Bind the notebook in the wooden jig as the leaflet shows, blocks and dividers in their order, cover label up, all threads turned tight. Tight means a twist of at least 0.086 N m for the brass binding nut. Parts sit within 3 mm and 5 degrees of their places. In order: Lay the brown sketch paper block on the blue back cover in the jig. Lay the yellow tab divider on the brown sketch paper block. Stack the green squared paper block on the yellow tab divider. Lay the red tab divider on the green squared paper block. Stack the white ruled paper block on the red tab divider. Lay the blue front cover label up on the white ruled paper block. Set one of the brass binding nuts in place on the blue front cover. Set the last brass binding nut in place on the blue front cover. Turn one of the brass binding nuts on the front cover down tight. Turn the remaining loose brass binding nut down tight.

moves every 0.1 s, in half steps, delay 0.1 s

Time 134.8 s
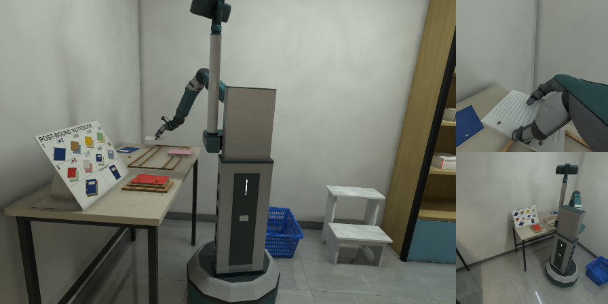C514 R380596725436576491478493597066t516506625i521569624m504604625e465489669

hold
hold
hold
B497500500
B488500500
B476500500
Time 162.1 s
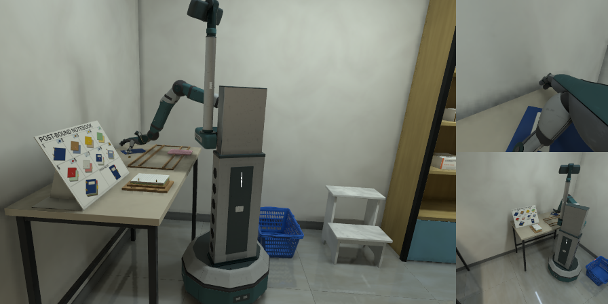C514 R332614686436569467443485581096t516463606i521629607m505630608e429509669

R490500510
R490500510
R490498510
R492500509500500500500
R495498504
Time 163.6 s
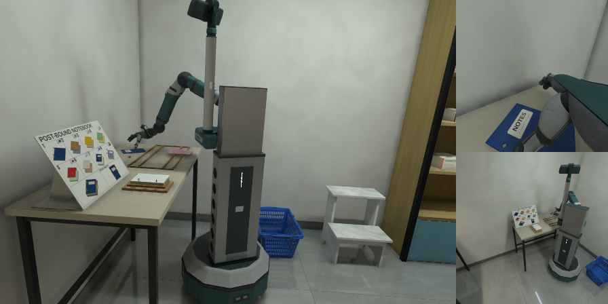C514 R347605691441575469446491583096t516463606i521629607m505630608e437494672

hold
R503500500499500498500
hold
R500500500t500504504i500495505m500494505
R500504500t500512510i500489510m500488510
R502510499m500488509
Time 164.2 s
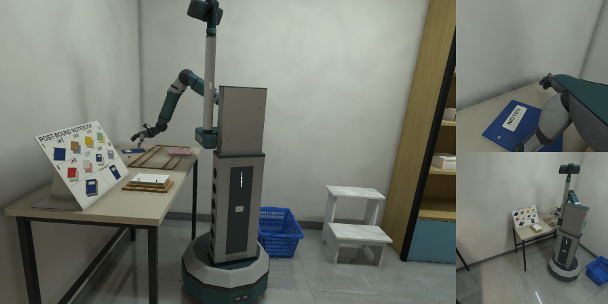C514 R349605692442576469446493584096t516465608i521627609m505628611e437493672

R503514498t500510507i500488509m500488509
R503518498t500507504i500493505m500495504
R502522499i500494504m500495503
R500524500t500504502i500495503m500495502
R501522502t500504502
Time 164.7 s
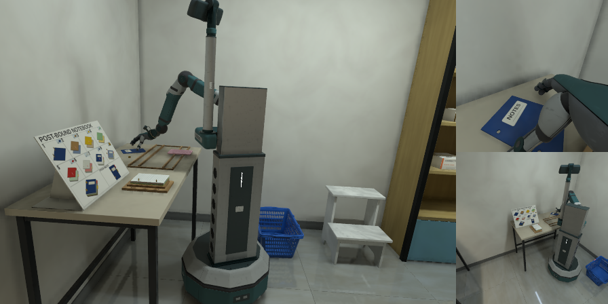C514 R349610691442576469446493584096t516479618i521613620m505614621e435497672

R501516502t500500501i500496502m500498501
R503510500t500500499i500494502m500497501
R502504499t500499500i501500500m500500501
R500500500t500502501
hold
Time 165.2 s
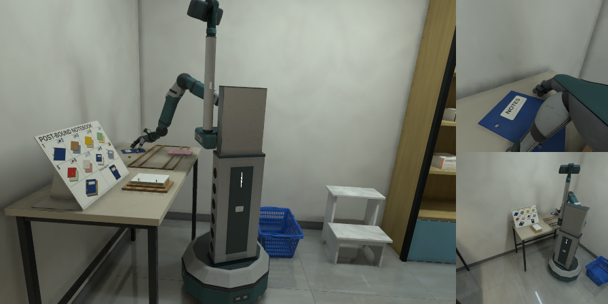C514 R349613691443576469446493584096t516481619i521608623m505610623e435498673

Rt500504502i500495502m500494502
Rt500512504i500488503m500487502
Ri500488503
Rm499489501
Rt499505501i500486500m499487500
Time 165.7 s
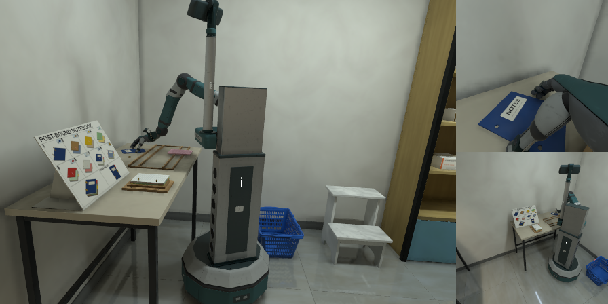C514 R349613692442576469446493584093t516491623i521599625m505601625e435498673

Rt499504501i500487500m499488500
Rt499494498i500488500m499493500
Rt499495499i500493500m499500500
Rt499512502i500497500m499498500
Rt499523503i499494500m499495500
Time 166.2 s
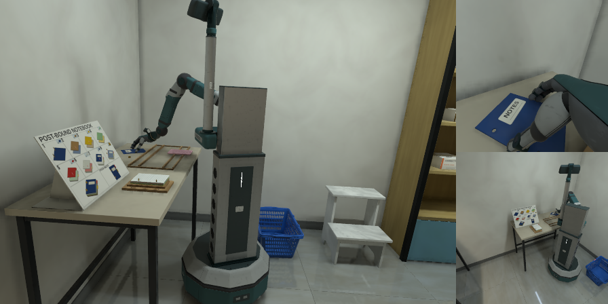C514 R349612692442576470446492584083t516490623i521583625m505593625e435498673

Rt500528502i499491499m500493500
Rt499524501
Ri500495500m500489500
hold
hold
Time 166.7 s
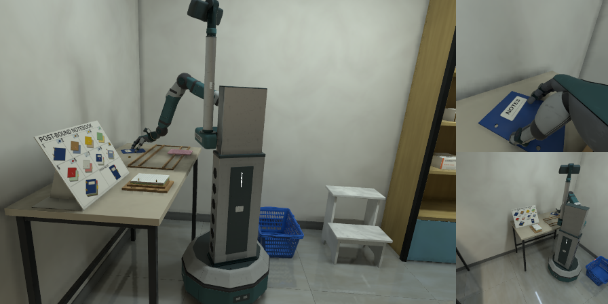C514 R349612691442576469446493584070t517501625i521573625m505600625e435498673

R500502500t499517501i500501500m500488500
R500500500t499515501i500503500
R500496500t498513501
R500490500t498512500i500503500m500488500
R500482500t499511500m500489500
R501474502i500502500
R502468506t499511501
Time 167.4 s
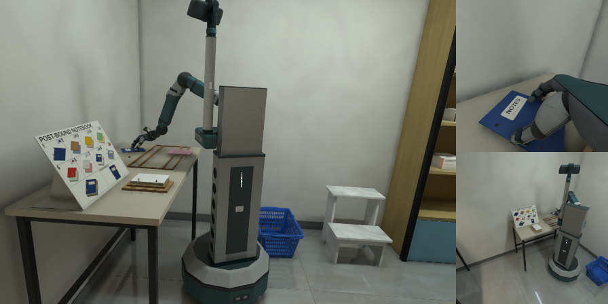C514 R349609691442576469446493584072t516501625i521577625m504600625e436495672

R504464515500502500500t499510501
R509464533500506500500
R516468553500510500500
R524472577500514500500
R531476592500518500500
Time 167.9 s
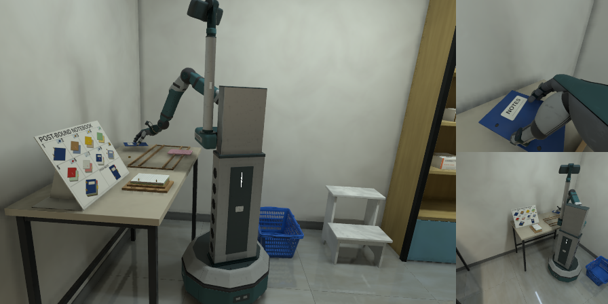C514 R352601702441576473452493587073t516501625i521578625m504600625e441489676

R533480592500518500500
R533484582500516500500
R525488561500512500500
R517490543
R508496521502504499500
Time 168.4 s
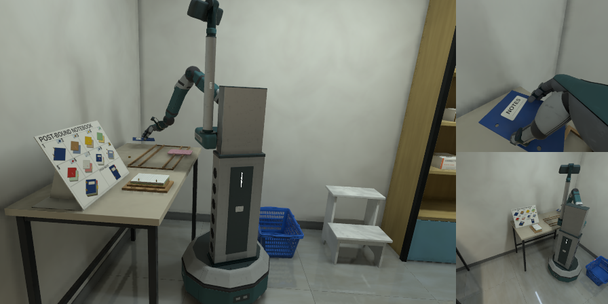C514 R359597720438576480462493592073t516501625i521578625m504600625e446487682

R504498509
hold
hold
hold
B492500500
B478500500
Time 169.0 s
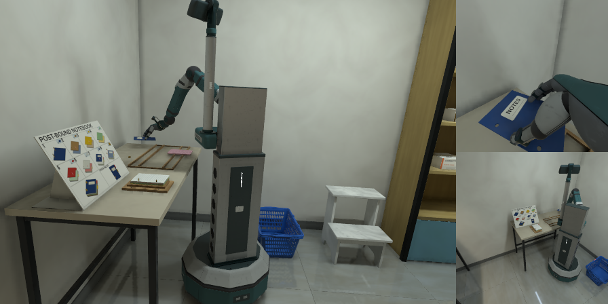C514 R359597721438576481463493593073t516501625i521578625m504600625e447487682

B462500500
B450500501
B442500501
B440500501
B443500500
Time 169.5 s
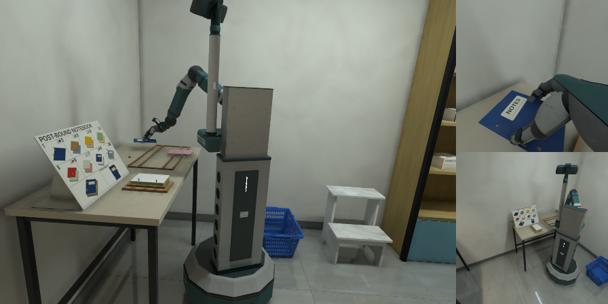C514 R367597699438576481463493592073t516501625i521578625m504600625e455487658

B450500500
R501502502500500500500 B463500500
R500502503 B478500500
B490500499
B489500493
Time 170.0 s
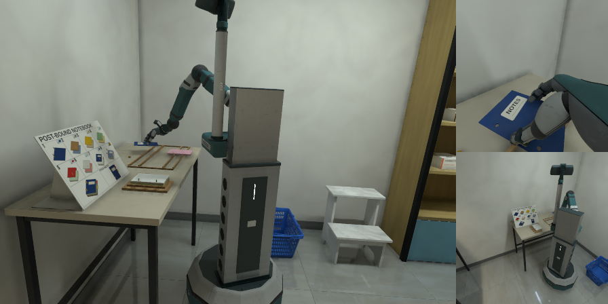C514 R374597681438576481463492592073t516501625i521578625m504600625e461487642

B479500484
B466501474
R503496498 B454501466
B445502460
B439503455
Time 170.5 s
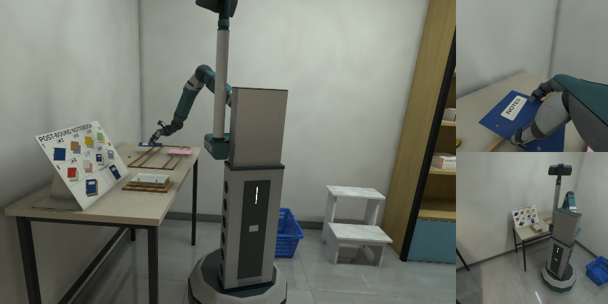C514 R385597678437576486470493595073t516501625i521578625m504600625e471487630

R501498499 B434503451
B432503452
B433503452
B437503454
B443502458
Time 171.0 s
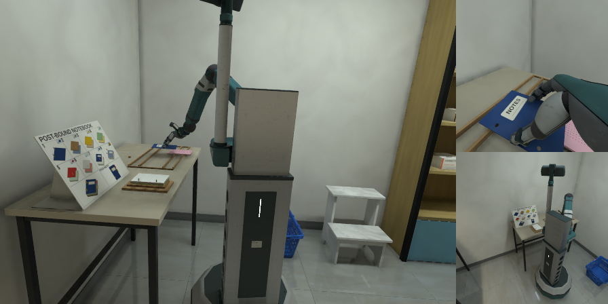C514 R411597668435576497487493599073t516501625i521578625m504600625e487487607

B451502465
B461501472
B473501481
R499500502 B486501490
R497502501 B493500497
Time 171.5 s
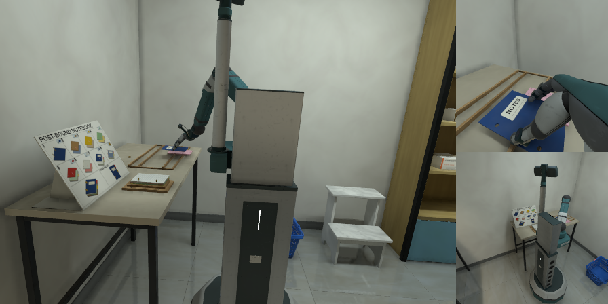C514 R425597660435576504498492600073t516501625i521578625m504600625e493487593

B491500500
B482500500
B472500500
B463500501
B455500502
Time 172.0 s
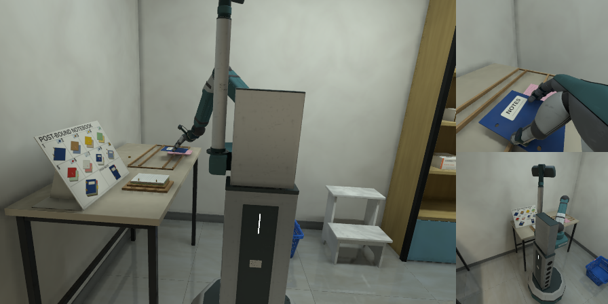C514 R425597651435576504498493600073t516501625i521578625m504600625e493487582

B447500501
B440500501
B435500501
B432500501
B429500501
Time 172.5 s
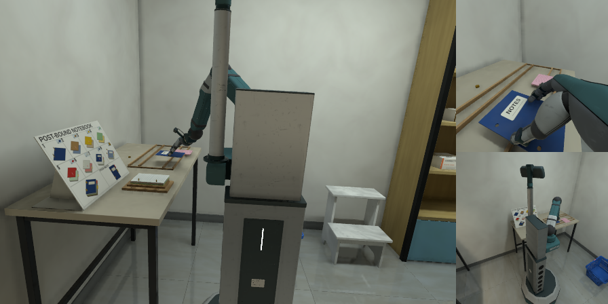C514 R424597621435576504498493600073t516501625i521578625m504600625e492487551

B427500500
B426500500
B428500500
B430500501
B435500501
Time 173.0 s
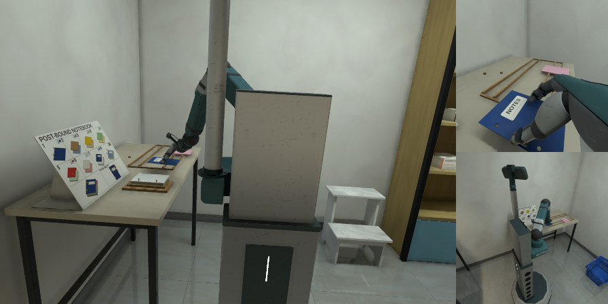C514 R423597583435576504497493600073t516501625i521578625m504600625e491487513

B440500501
B446500500
B452500500
B460500500
B469500500
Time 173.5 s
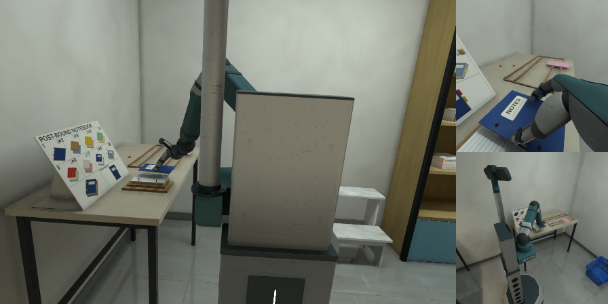C514 R422597554435576504497493600073t516501625i521578625m504600625e490487486

B479500500
B489500500
hold
hold
hold
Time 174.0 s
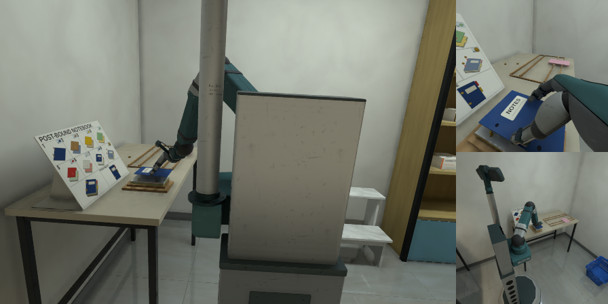C514 R421597547435576504497493600073t516501625i521578625m504600625e490487480

hold
hold
hold
R498500503
R496498507
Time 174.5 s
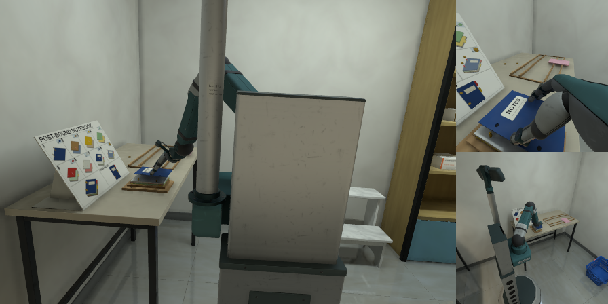C514 R421597547435576504497493600073t516501625i521578625m504600625e490487480

R494498513499498497500
R491496518501498496500
R489496521501498496500
R490496520501498496500
R492496516
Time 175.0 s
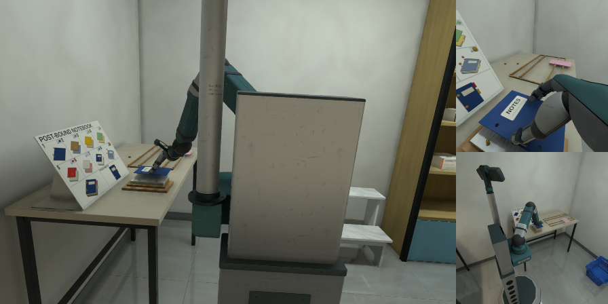C514 R419596551437578503496493600073t516501625i521578625m504600625e489488481

R495498511
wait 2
R500498500
hold
B499500501
R502500501 B494500501
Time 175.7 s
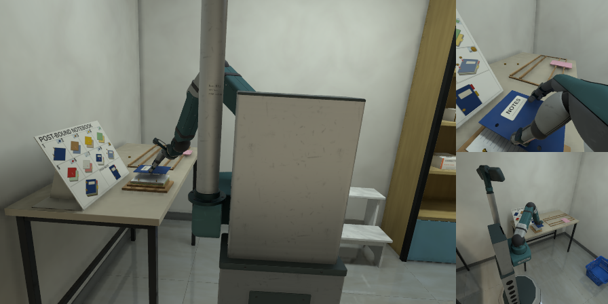C514 R418596553438578503496493600073t516501625i521578625m504600625e489489482

B488500500
B487500500
hold
hold
hold
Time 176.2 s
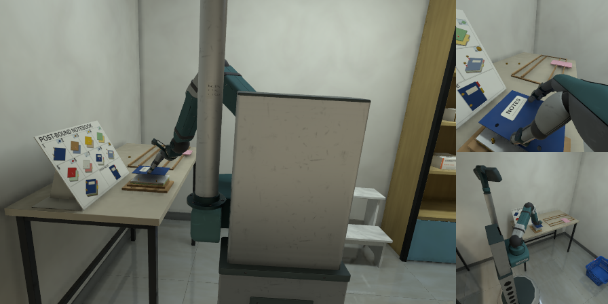C514 R418596548438578503495492600073t516501625i521578625m504600625e489489478

hold
hold
hold
hold
hold
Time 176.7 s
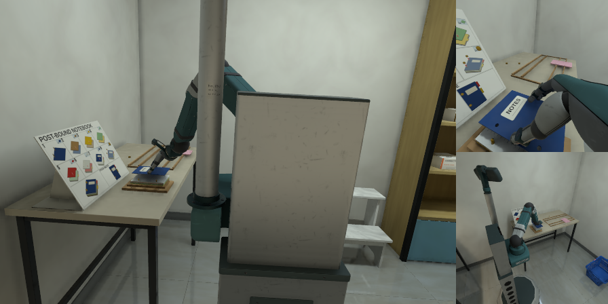C514 R418596549438578503496493600073t516501625i521578625m504600625e489489478

R501502496
R499506490499500502500
R499510483496502502500
R500514481495502504500
R499512487
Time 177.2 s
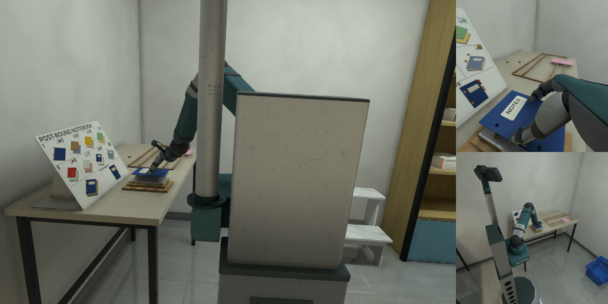C514 R418598546437577502496495600073t516501625i521578625m504600625e488489477

R499510494
R499508497
R501506498
hold
hold
